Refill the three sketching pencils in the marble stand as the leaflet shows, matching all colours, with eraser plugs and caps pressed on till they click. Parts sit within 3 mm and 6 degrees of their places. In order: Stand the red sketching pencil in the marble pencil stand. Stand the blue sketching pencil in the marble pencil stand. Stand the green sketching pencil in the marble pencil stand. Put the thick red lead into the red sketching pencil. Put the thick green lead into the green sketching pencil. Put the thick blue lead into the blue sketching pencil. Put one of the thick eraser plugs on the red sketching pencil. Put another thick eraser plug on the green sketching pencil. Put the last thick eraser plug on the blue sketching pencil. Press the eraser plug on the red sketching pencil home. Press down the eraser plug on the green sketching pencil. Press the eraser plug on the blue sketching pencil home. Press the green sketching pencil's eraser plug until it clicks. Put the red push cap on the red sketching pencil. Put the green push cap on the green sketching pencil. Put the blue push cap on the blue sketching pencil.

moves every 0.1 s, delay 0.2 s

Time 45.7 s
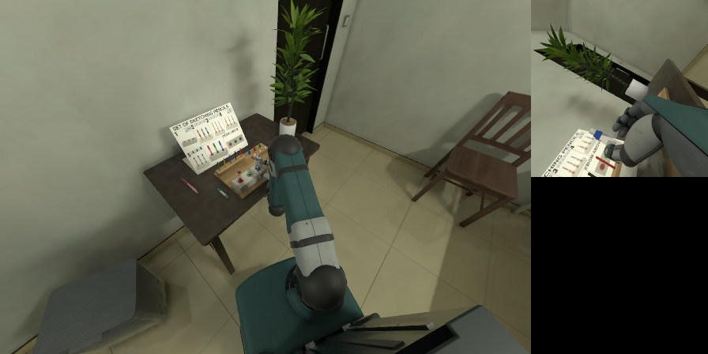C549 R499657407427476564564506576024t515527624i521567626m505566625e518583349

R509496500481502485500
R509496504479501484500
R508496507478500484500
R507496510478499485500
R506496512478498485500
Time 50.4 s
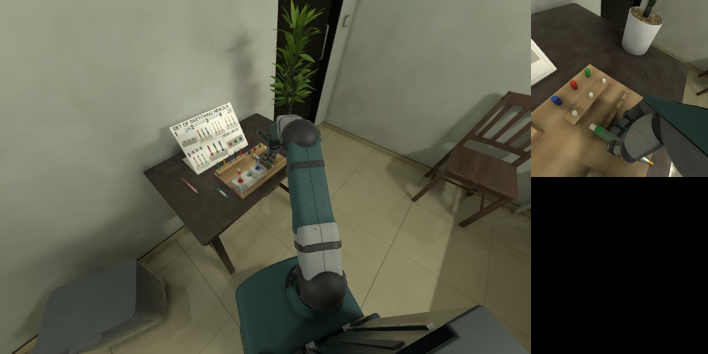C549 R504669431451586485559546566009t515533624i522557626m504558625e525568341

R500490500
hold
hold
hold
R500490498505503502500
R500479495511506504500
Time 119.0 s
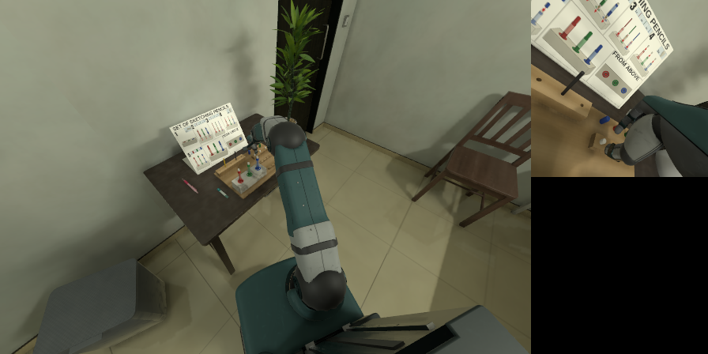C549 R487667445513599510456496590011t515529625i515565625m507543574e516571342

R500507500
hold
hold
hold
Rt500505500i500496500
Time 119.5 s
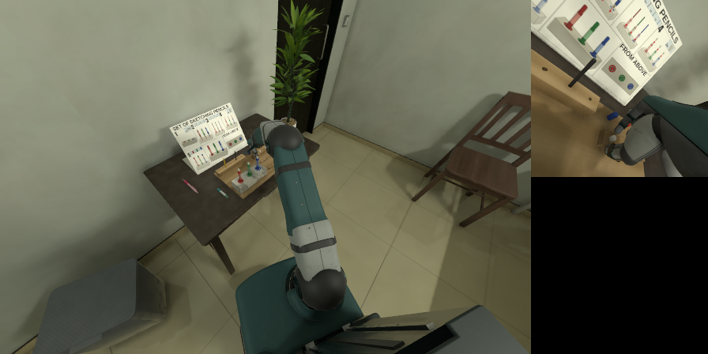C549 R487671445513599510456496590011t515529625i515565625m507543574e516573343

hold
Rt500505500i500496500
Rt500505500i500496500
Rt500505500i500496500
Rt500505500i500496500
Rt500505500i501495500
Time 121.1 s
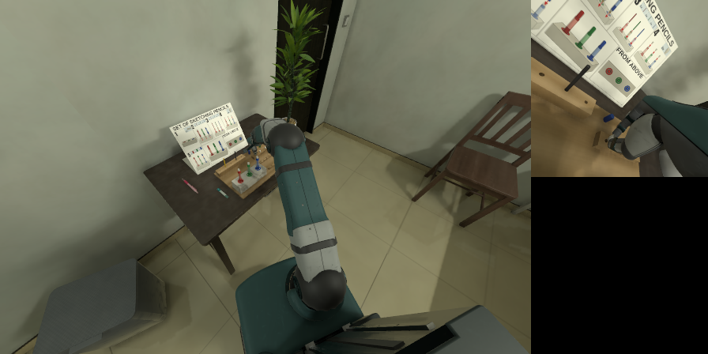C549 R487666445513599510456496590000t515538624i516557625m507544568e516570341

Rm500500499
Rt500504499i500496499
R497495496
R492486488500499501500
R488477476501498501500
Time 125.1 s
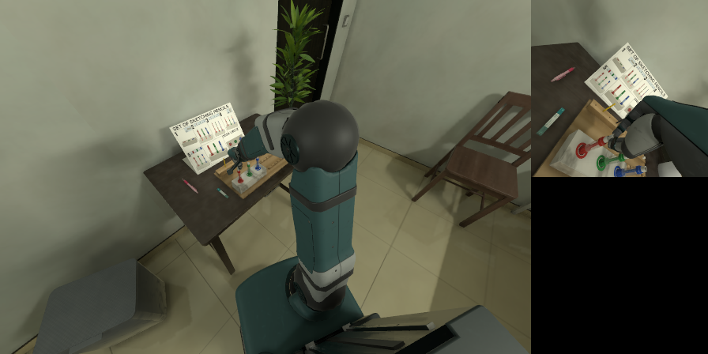C549 R473641389506598516441490580000t515538624i516557625m507545563e521536298

hold
R501501500m500500502
R501503500
hold
hold
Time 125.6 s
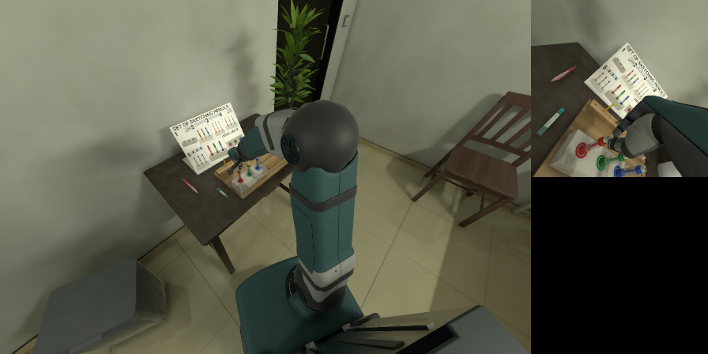C549 R473641389506598516441490580000t515538624i516557625m507545566e521536298

R500500499
hold
hold
hold
Rt500502499i500498499
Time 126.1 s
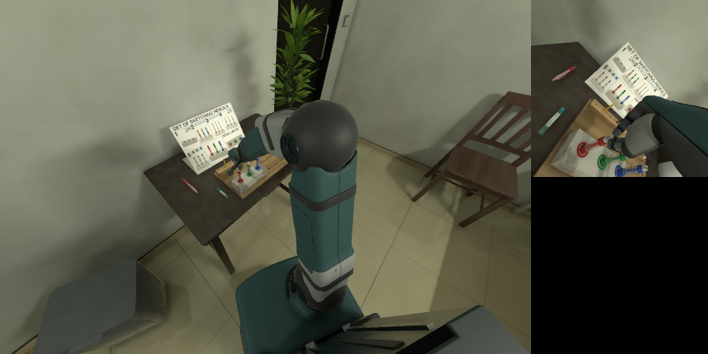C549 R473641389506598516441490580000t515538624i516557625m507545566e521536299

Rt500499500i500499500
Rt500498500i500502500
Rt500496500i500504500
Rt500491500i499509500m500500502
Rt500492500i499507500m500498504
Rt500495500i499504500m500499504
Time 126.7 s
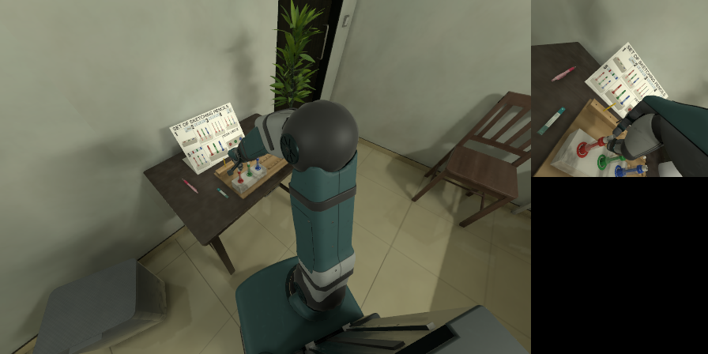C549 R473641389506598516441490580007t515531625i516563625m507545567e521536299

Rm499500505
R501495502m499500504
R502487506500500499500m500500502
R505485518499501498500m500500502
R510492535499503497500
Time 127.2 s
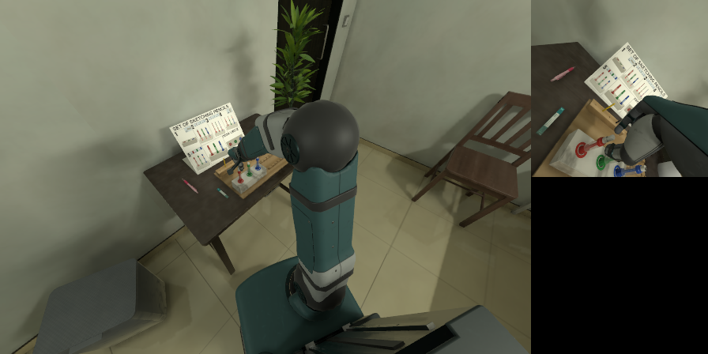C549 R474638391507598516441491580011t515528625i515566625m506543573e521536298

R514502548498504497500
R516509552499505497500
R517512552500504498500
R518516551500504498500
R519519551500504498500
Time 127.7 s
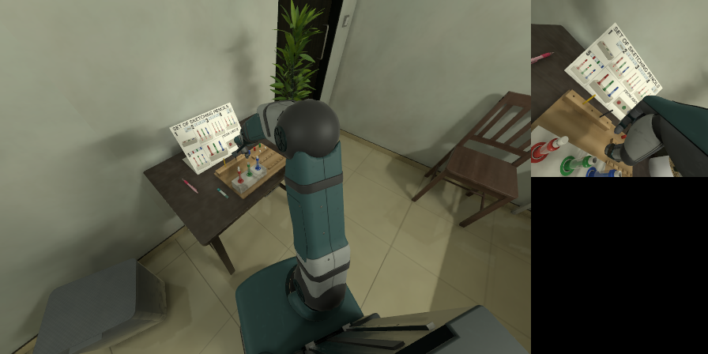C549 R480640413512598513446496584011t515528625i515566625m506543574e519543313

R519521550501504499500
R518523548502503499500
R518525547502503499500
R518528546502503499500
R517529543502502499500
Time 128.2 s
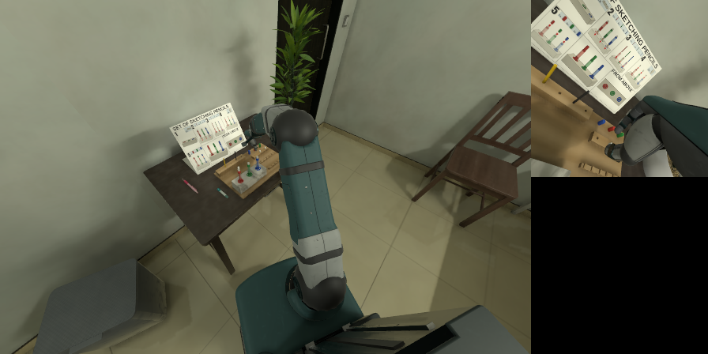C549 R489651439516598512452497587011t515528625i515566625m506543574e518559333

R514527533502501499500
R508524519
R504516508
R501507502501500500500
hold
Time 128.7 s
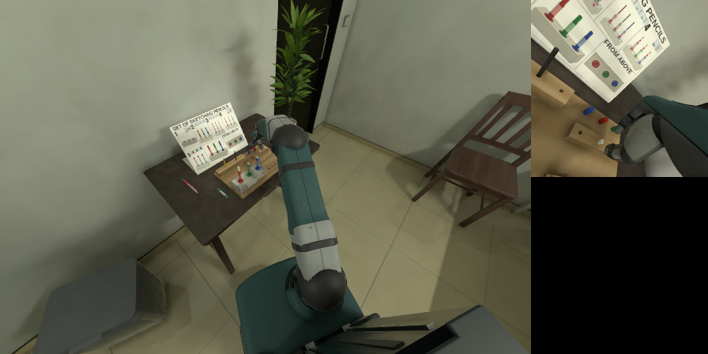C549 R495664453518597513454497589011t515528625i515566625m506543574e519574344

R500500500
hold
R500505500
R500512500
R500517500
R500516500
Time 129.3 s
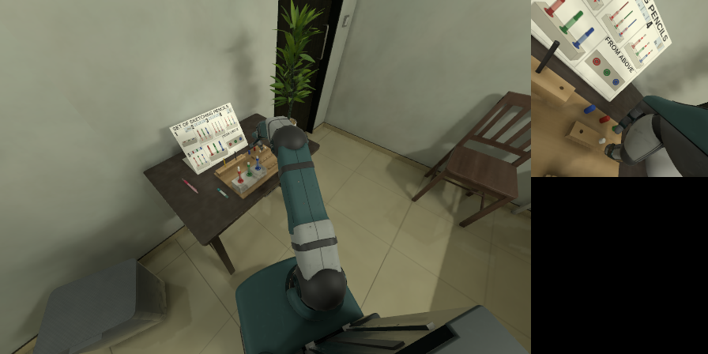C549 R495666453518597513454496589011t515528625i515566625m506543574e518576345

R500510500
hold
hold
hold
Rt500506500i500495500
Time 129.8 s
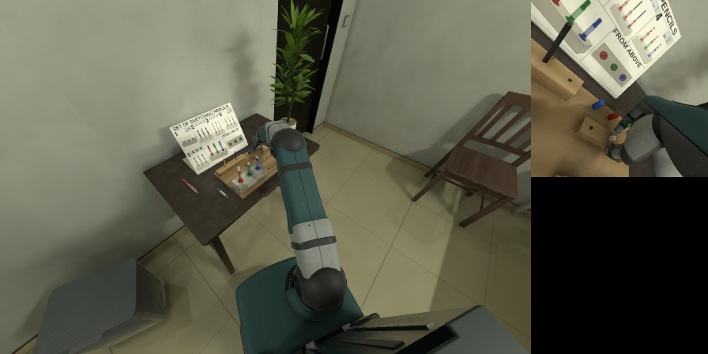C549 R495671453518597513454496589011t515528625i515566625m506543574e518578346

hold
Ri500495500
Rt500505500i500495500
Rt500505500i500495500
Rt500505500i501495500
Rt500505500i500499500
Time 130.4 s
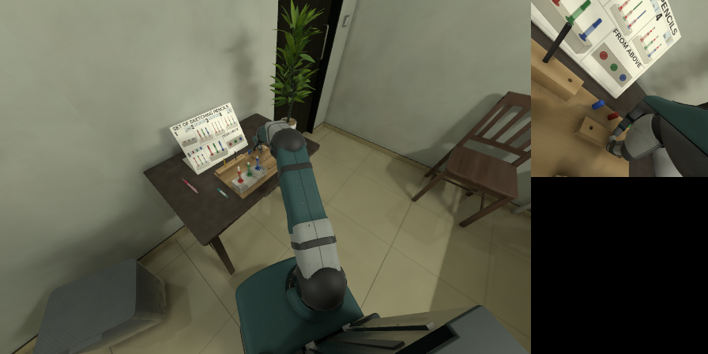C549 R495671453518597513454496589001t515535625i516559626m506543574e518578346

Rt501502499i501496499
Rt501506497i501492497m500500498
R500501500t501509496i502488496m500500497
R500499500m500500497
R500494499m500500497
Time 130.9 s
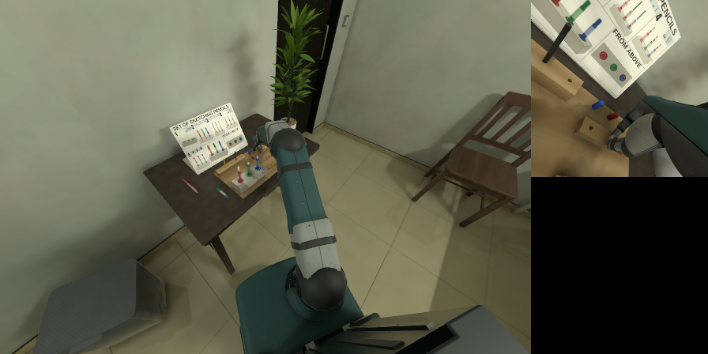C549 R495671453518597514454496588000t515537624i516558626m506544573e518578346

R500489500m500500497
R500484500m500500497
R500486500
Rt501507498i501494498m500500497
R500499500t501504499i501496499m500500497
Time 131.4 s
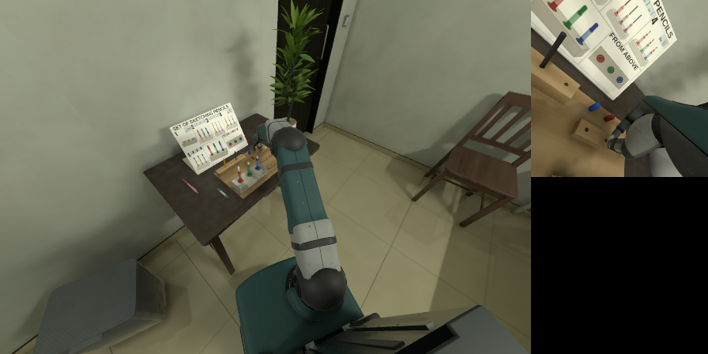C549 R495666453518597514454496588000t515538624i516556625m506544569e519575345

hold
hold
R496492491501499500500i500495498m500500501
R491484480502498500500
R488475469502497500500
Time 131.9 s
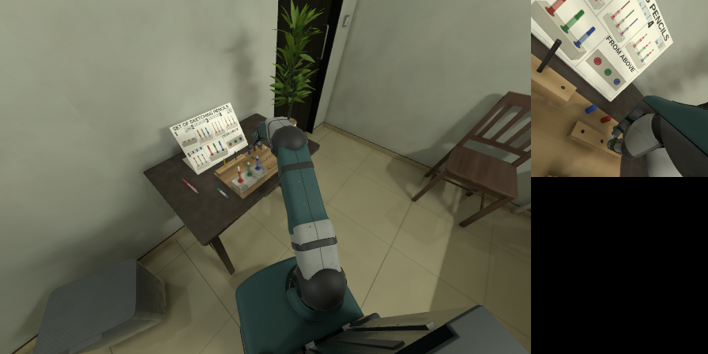C549 R495665453518597514454496588000t515537624i517557626m506544566e518573344

R486473462501496500500t501505499
R486473457500496500500t501506498
R488473455500497501500t501507498i501494498m500500499
R489473454500497501500t500508498i501493498m500501498
R490474454500497501500t501509497i502491497
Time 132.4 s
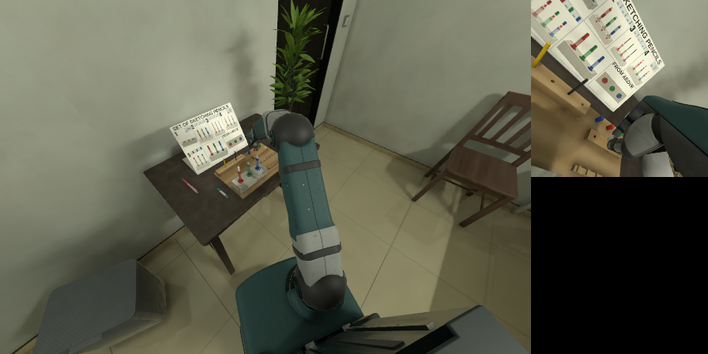C549 R488651432516597518448493585000t515538624i516556625m506544567e518554328

R491475454499497500500t501510497i502490497m500501498
R493476454499497500500t501511496i502489496m500500498
R494478454499497501500
R495482457499497501500
R496494471m500500499
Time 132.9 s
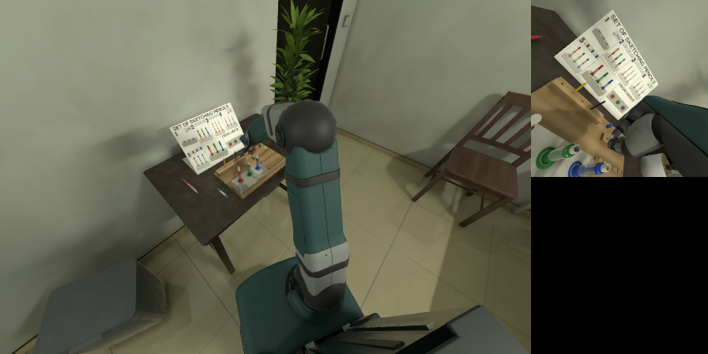C549 R484638408514597520443491582000t515538624i517556625m506545564e521540307

R498506486
R499509497t502509497i501491497
R499504499t501505498i500495498
Rt501504499i500496499m500500501
Rm500499502
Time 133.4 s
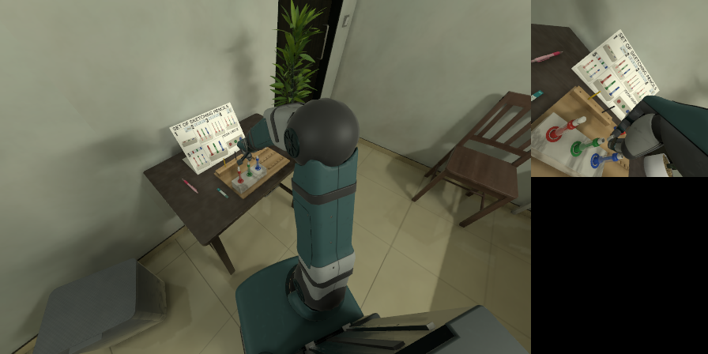C549 R483638400513597519442492581000t515538624i516556625m506545563e522537302

R500501500m500499503
R500504499
R500506499
R500505500
R500504502
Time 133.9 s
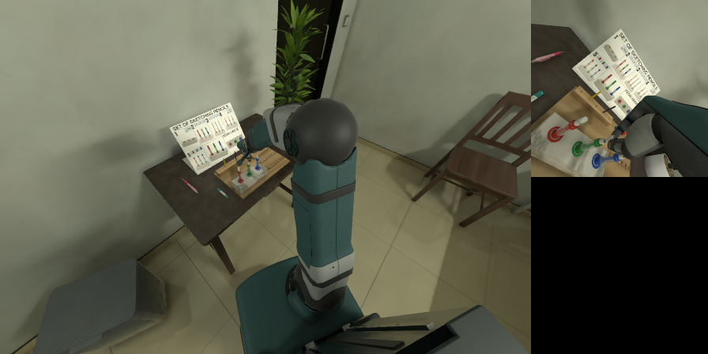C549 R483640400513597519442492581000t515537624i516557626m506544566e522538303

R500503502
R500503501
R501503500
R501504500
hold
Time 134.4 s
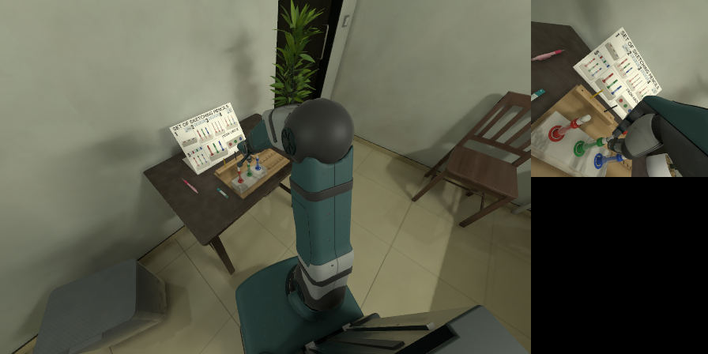C549 R483641401513597519442492581000t515537624i516557626m506544566e522538304

Rt501505499i501494498
Rt501506498i501493497
Rt501508498i501492497m500501499
Rt501510497i501491497m500501498
R500498500t502511497i502490497
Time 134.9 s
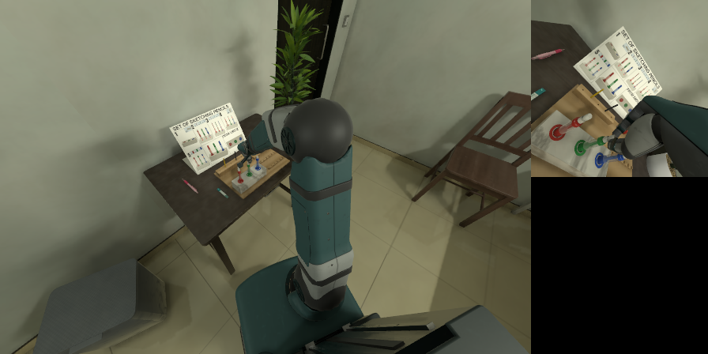C549 R483642401513597519442492581000t515538624i516556625m506544566e521538304

R500495500i502489496m500500498
R500495500t502508497i502491497
Rt501505498i501494498
Rt500504499i500496499m500500501
Rm500499502
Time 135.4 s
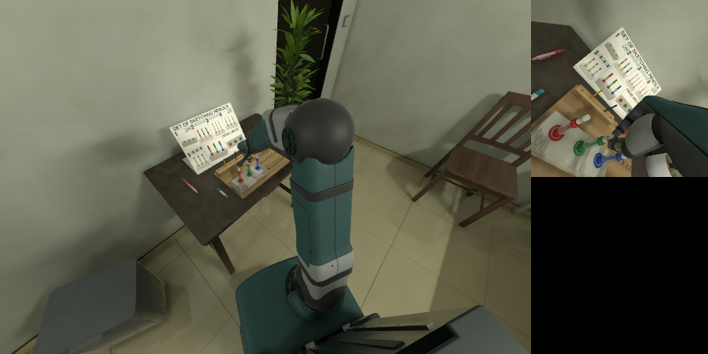C549 R483640400513597519442492581000t515538624i517556625m507545563e522538303

hold
Ri501495498m500500502
hold
R500501500
R500503500
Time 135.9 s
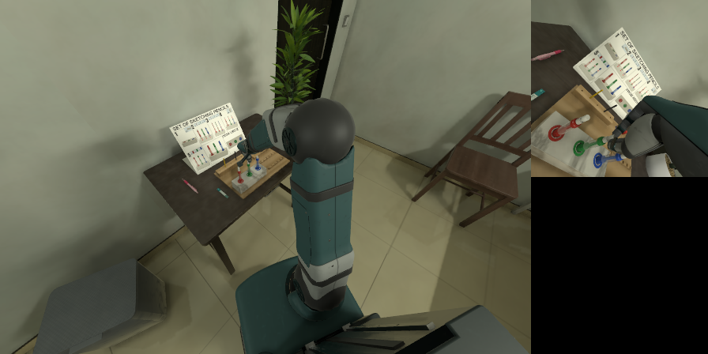C549 R483640400513597519442492581000t515537625i516556625m507544566e522538303

R500503500
R500502500
hold
hold
Rt501504499i501497499
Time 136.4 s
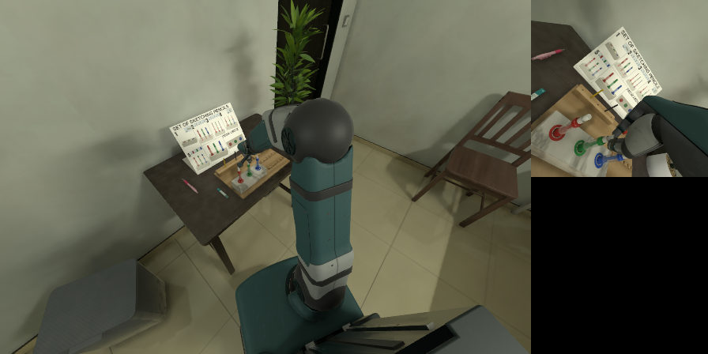C549 R483641401513597519442492581000t515537625i516556625m507545566e522538304

Rt500501500i500499500
Rt500499500i500501500
Rt500497500i499503500
Rt500495500i499505500
Rt500491500i499509500m500500502
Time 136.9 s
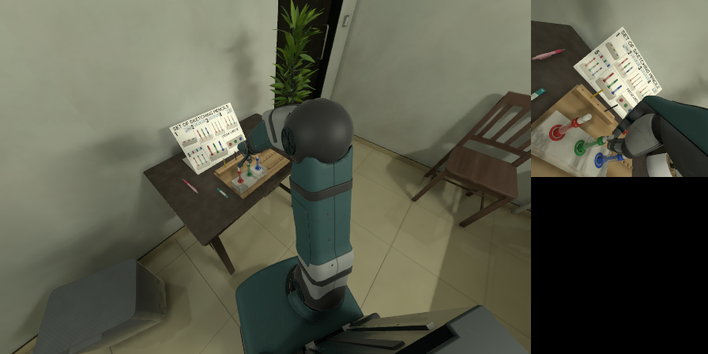C549 R483641400513597519442492581000t514536625i516558625m507545566e522538304

Rt500493500i499506500m500501503
Rt501496500m500499506
hold
Rm500499504
R500498500
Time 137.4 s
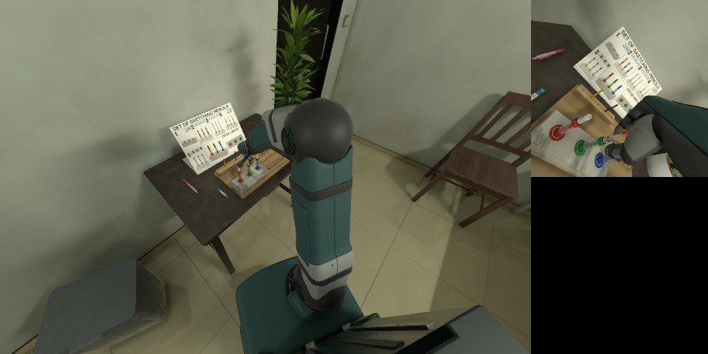C549 R483641400513597519442492581012t515528625i515565625m507544571e522538304

R501490502m500500502
R502484508
R505489525500502499500
R508499541499503498500
R510509550499503498500
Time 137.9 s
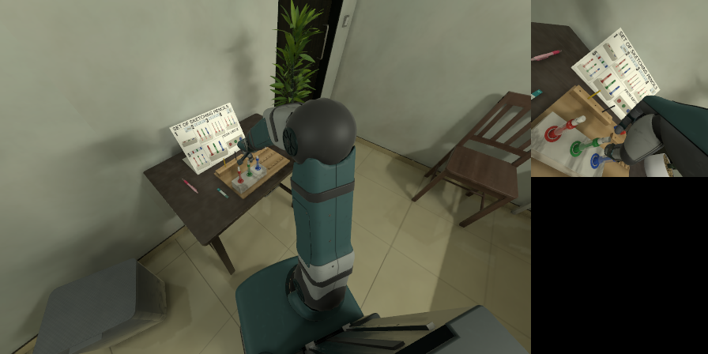C548 R484637405514597519443492582011t515528625i515565625m507543574e522539305

R513513551499503498500
R514515550500504499500
R515518550500504499500
R516520549500504499500
R517521548500504499500
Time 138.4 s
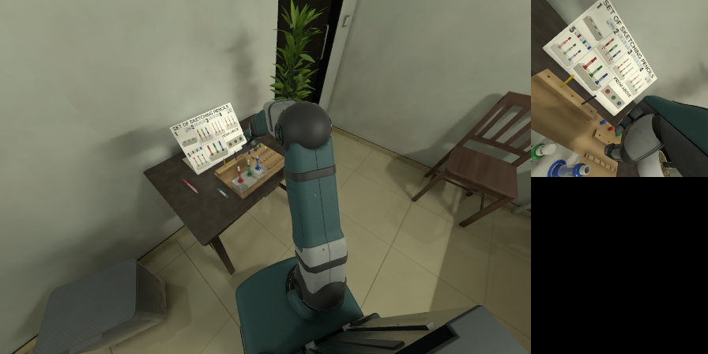C549 R489642428517597516447496585011t515528625i515565625m507543574e520551325

R518523547501504500500
R518525545501505500500
R519527542501505501500
R518527537501505501500
R513525524
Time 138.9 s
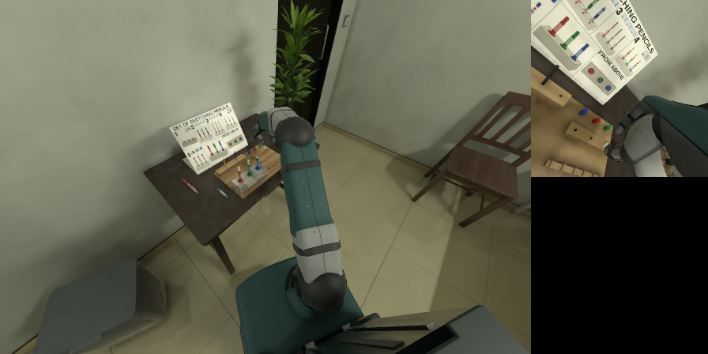C549 R498654453519597513454497589011t515528625i515565625m507543574e521572343

R507521511501501500500
R502511503
R501504500
hold
hold
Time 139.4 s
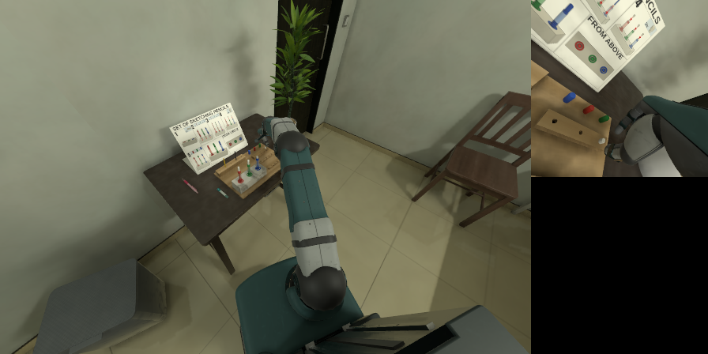C549 R503664461519597513457497590011t515528625i515565625m507543574e522582349

R500508500
R500516500
R500518500
R500514500
R500507500
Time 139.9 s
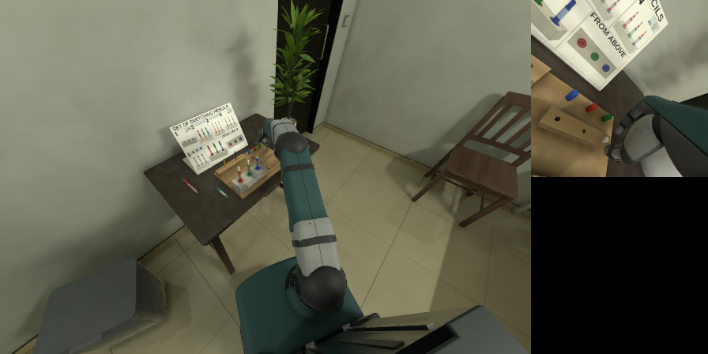C549 R503669461519597513457497590011t515528625i515565625m507543574e521584350

hold
hold
Rt500506500i501495500
hold
Rt500506500i501495500
Rt500506500i500495500
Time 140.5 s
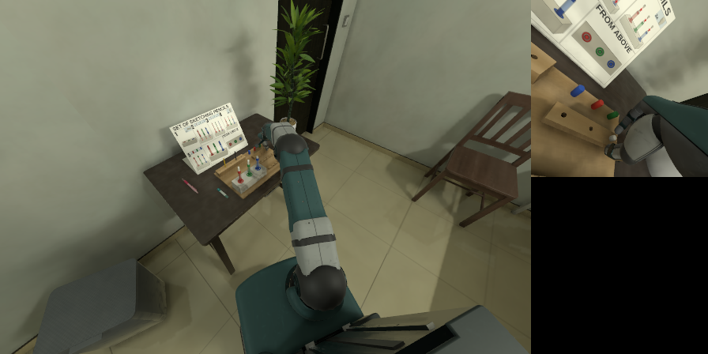C549 R503671461519597513457496590006t515532625i516562626m507543574e521585350

Rt500506499i500495500
Rt500506500i500499500
Rt500506499
Rt500502499i501495499
Rt501505497i501491497m500500498
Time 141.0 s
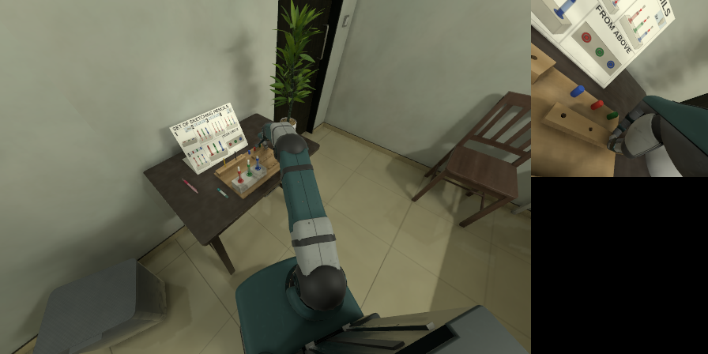C549 R503671461519597513457496590000t515538625i516560626m507544574e521585350

Rt501506497i501489497m500500497
Ri501491497m500500497
R500497499t501507498m500500497
R500492500m500500497
R500486500t501507498i501492498m500500497
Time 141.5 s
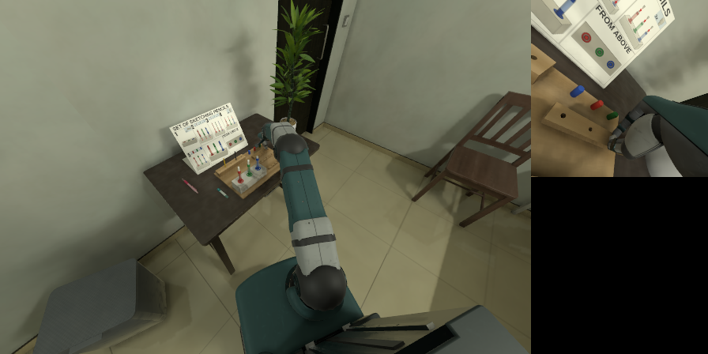C549 R503671461519597513457496590000t514538624i516557625m507544571e521584350

R501483500
R501489500t501509497i501491497m500500497
hold
Rt502510497i502491497m500500497
hold
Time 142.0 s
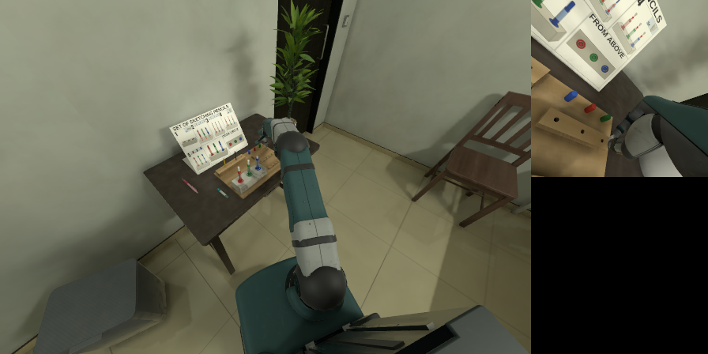C549 R503665461519597513457496590000t515538624i516556625m507544567e522582349

R499498498i502490497m500500497
R498492491t501511497i501489496m500501498
R497484481500500501500
R496477469
R495474461500499501500
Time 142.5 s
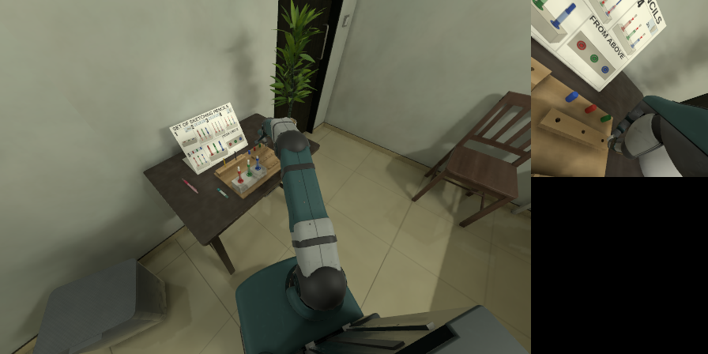C549 R502663459519597513457496590000t515538624i516556626m507545563e522576346

R494472458
R493472457500498501500
R492473457500498501500
R492474457500498501500
R491474456500498501500
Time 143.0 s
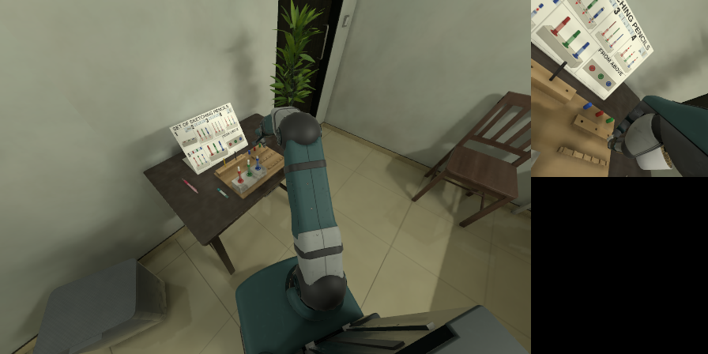C549 R499650438517597515456494589000t515538624i516556625m507545563e522554329

R491475456501498501500
R490477457501498502500
R490482461501498501500
R493495475500498501500
R496507488
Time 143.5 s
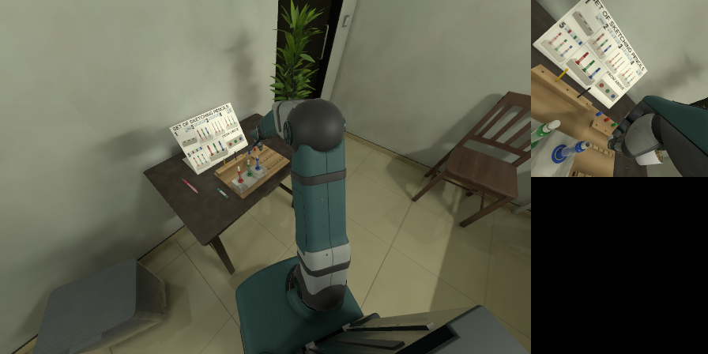C549 R495637416513597518453490587000t515538624i516556625m507545563e524540309

R498509497t501510497i501492497m500500499
Rt501506498i501495498
R500500500t501505498i501496498m500500501
Rm500499502
R500501500i501495499m500499503
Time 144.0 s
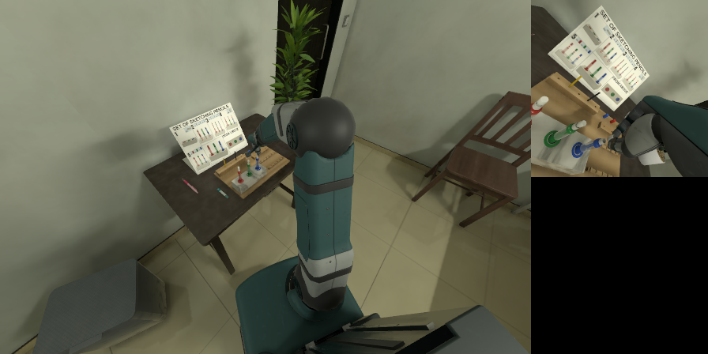C549 R493638411513597518451490587000t515538624i516556625m507545563e524540308

R500503499
R500506499
R501506500
R501504501
R501503502
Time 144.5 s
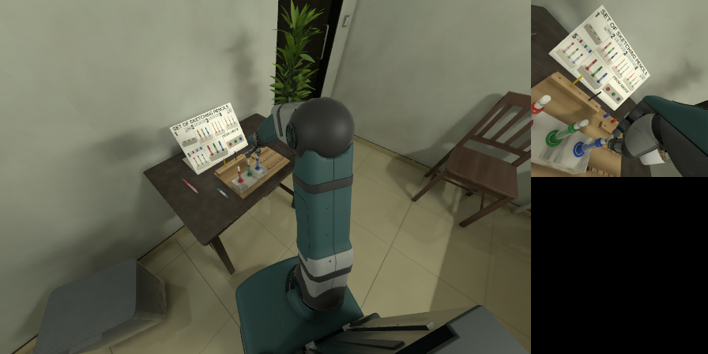C549 R493640411513598518451490587000t515538624i516557626m507544566e524540308

R500503502
R500503501
R500503500
R500503500
Ri501494498
